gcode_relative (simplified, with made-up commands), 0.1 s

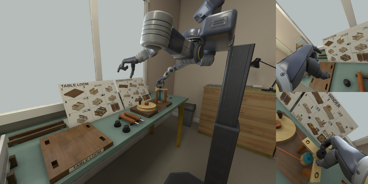R 534 -294 228, -1 -1 -100, 96 27 -1, 45, tips 15 17 124, 23 77 125, 6 77 126, -10 41 66, -21 40 59. L 462 340 412, 39 13 -91, -76 -51 -40, 57, tips 15 2 124, 15 -96 125, 6 -44 74, -10 -40 66, -22 -39 60. Base. Camera -90 812 438, 65 -73 -21, -74 -67 0

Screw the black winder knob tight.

T1 G91 G1 X0.6 Y1.2 Z0.2 A0.0 B-0.2 C5.5 S44.5
T2 G91 G1 X0.0 Y0.0 Z0.0 A0.0 B0.0 C0.0 S57.0
